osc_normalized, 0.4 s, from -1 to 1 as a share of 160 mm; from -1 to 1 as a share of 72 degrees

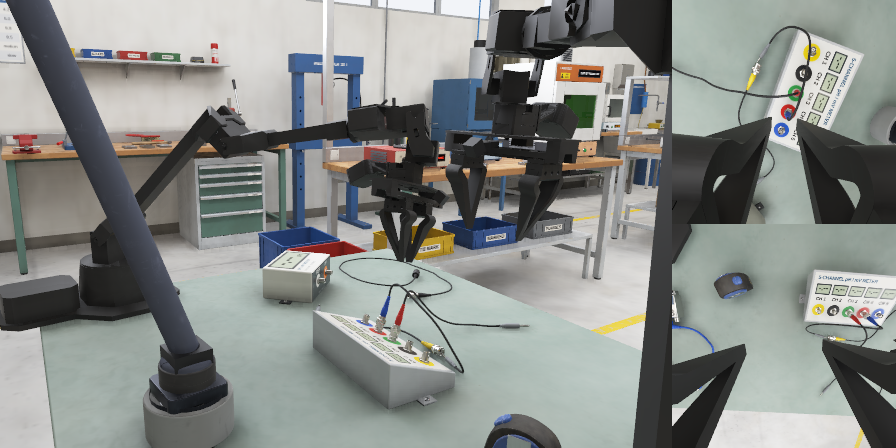R 305 -180 236, -5 1 -100, 0 100 1, 66. L 345 5 150, -24 -14 -96, -95 -18 26, 21. Camera -213 -540 373, 60 77 -23, 79 -62 1

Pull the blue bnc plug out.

[0.000, 0.000, 0.000, 0.000, 0.000, 0.000, -1.00, -0.061, 0.047, -0.220, -0.017, 0.029, -0.233, 0.35]
